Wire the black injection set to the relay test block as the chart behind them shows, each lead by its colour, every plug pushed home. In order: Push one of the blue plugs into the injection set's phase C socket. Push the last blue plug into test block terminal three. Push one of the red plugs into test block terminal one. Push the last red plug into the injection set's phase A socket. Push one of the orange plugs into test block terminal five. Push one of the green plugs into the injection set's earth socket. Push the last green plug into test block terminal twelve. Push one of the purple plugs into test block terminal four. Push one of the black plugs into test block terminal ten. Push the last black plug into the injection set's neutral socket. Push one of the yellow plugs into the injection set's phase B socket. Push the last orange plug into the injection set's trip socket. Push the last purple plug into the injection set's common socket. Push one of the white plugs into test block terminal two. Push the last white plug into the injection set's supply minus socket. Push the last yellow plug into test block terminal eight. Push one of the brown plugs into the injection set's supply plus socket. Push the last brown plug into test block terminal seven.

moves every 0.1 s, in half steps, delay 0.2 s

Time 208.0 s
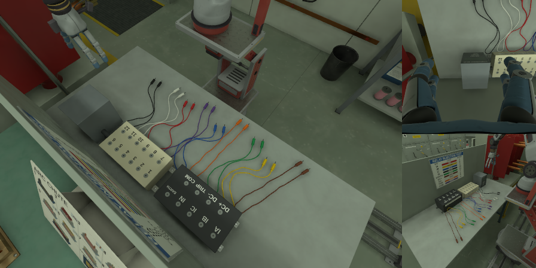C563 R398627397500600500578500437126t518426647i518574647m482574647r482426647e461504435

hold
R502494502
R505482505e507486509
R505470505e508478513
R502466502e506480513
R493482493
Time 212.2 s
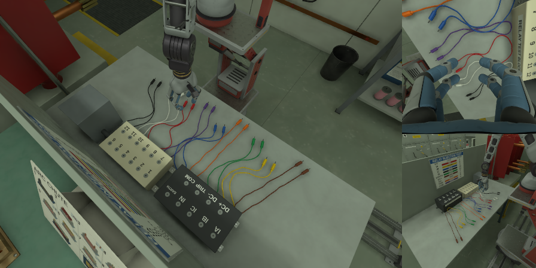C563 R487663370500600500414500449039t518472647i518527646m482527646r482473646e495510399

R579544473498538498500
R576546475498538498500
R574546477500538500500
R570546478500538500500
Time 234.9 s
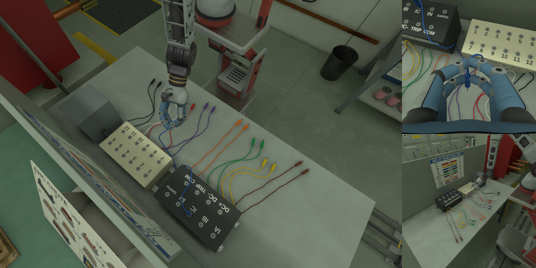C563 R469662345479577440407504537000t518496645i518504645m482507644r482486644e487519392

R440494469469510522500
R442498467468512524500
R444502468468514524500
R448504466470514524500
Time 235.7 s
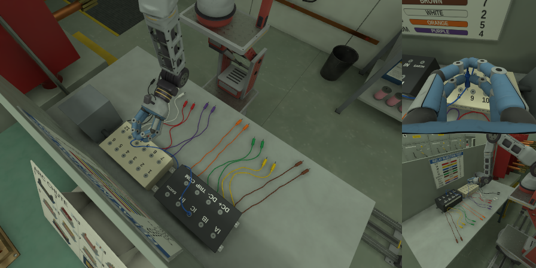C563 R444660330451535420414498552000t518496645i518504645m482507644r482486644e476541381

R459532462469514520500
R468536467473512516500
R477536476478508513500
R486532484487504508500
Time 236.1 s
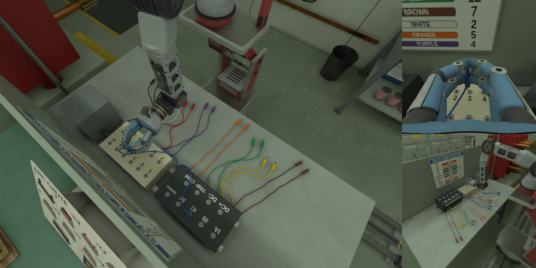C563 R434666322439507421421499561000t518496645i518504645m482507644r482486644e473567372

R491528491493502503500
R497516495498502500500
hold
R500500500
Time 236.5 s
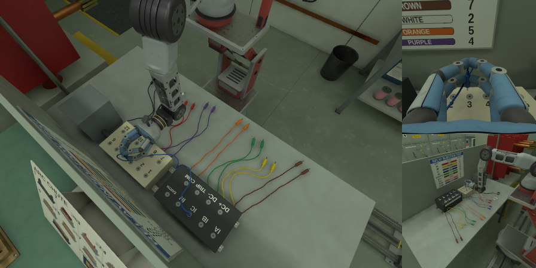C563 R432671319437500422422500563000t518496645i518504645m482507644r482486644e473576371

hold
hold
hold
hold
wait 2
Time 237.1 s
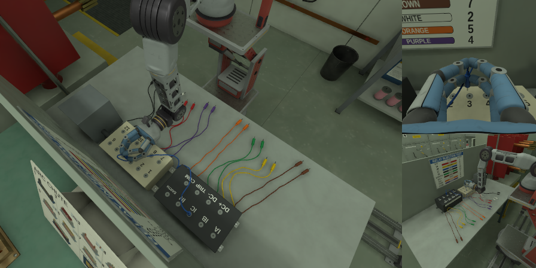C563 R432671319437500422422500563000t518496645i518504645m482507644r482486644e473576371

hold
R505476505
R509456509
R507454509
R502474502
R497508495
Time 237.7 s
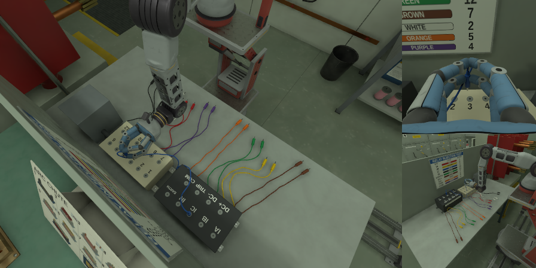C563 R433665321437500422422500563000t518496645i518504645m482507644r482486644e474570371

R493538491
R493544493
R497532495
R498518498
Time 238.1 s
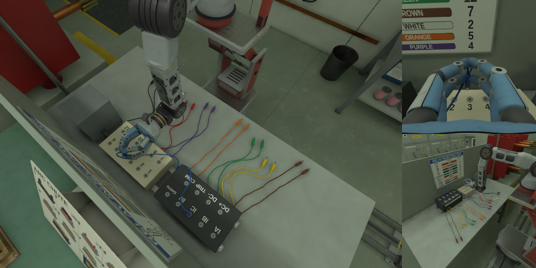C563 R432668319437500422422500563000t518496645i518504645m482507644r482486644e473572371

R498510498
R500504500
hold
hold
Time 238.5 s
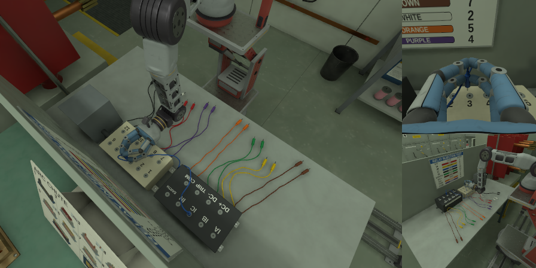C563 R432672319437500422422500563000t518496645i518504645m482507644r482486644e473577371

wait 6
R498504502502500502500
R497508504505500505500
R497512504505500505500
R498512502
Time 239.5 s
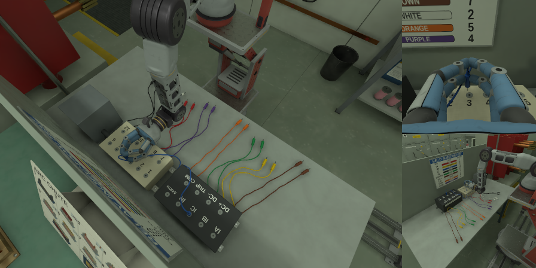C563 R432673319437500422422498563000t518496645i518504645m482507644r482486644e473578371

R498512500500500502500
R500510500
R502512500
R500512500
